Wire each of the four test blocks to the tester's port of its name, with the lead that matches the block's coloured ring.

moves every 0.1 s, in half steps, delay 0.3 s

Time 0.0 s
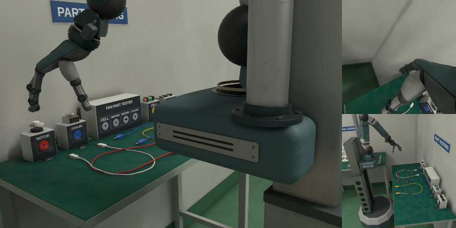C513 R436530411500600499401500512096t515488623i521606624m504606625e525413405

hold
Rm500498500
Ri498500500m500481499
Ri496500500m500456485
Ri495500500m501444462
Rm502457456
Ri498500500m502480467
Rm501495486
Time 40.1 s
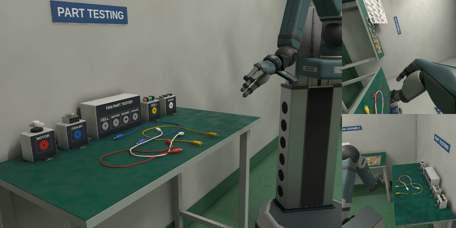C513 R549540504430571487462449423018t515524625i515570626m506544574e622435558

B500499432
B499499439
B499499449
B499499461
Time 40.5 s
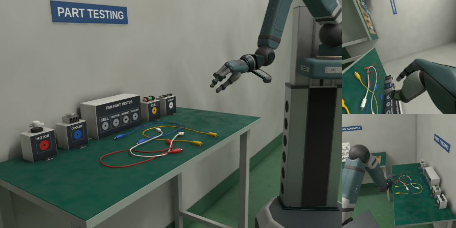C513 R530540532429571503447449433018t515524625i515570626m506544574e613435569

R501500499 B500499475
B500499489
R501500499 B503499490
B509499476
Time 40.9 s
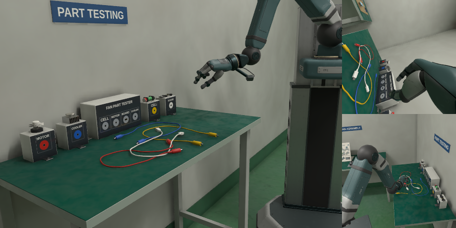C513 R521540553430571512437449441018t515524625i515570626m506544574e609435576

B516498459
R497502500 B521498449
B524498447
B523498447
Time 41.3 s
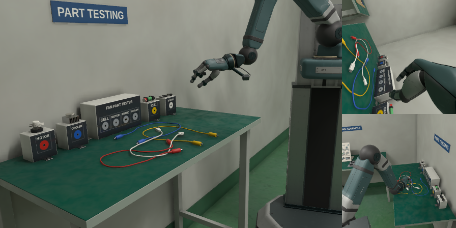C513 R517540561431571517434449445018t515524625i515570626m506544574e605435578

B520499453
B516499464
B510499477
R501498499
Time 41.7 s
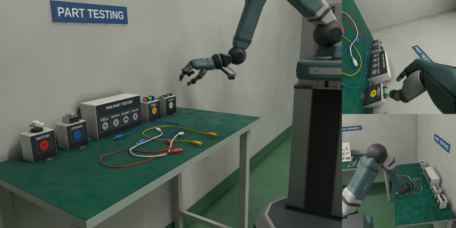C513 R507540580436571530425449459018t515524625i515570626m506544574e597435581

R501498499
hold
hold
hold
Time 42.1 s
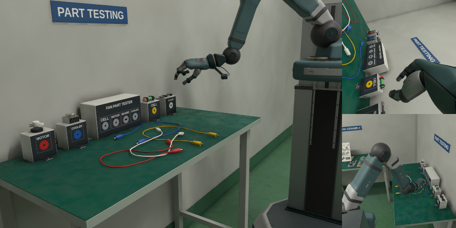C513 R504540585437571533423449462018t515524625i515570626m506544574e596435581

hold
hold
hold
hold
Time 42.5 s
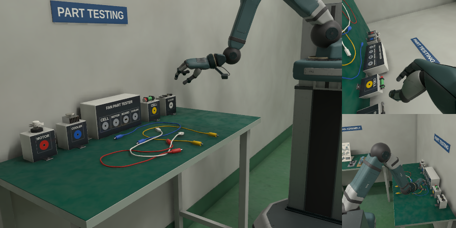C513 R504540586438571533423449463018t515524625i515570626m506544574e596435581

R501510482486500500500 B500500500
R502524460470502499500
R505538438455502498500
R505546421442504496500
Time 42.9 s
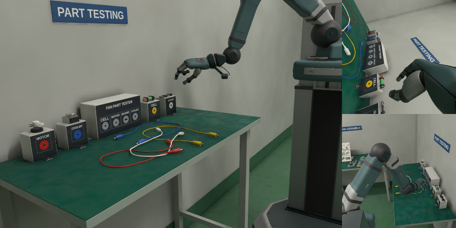C513 R504540586438571532422448464018t515524625i515570626m506544574e595436581

R506548414436504494500
R506546411436506491500
R506544411439506485500
R505546412442506479500
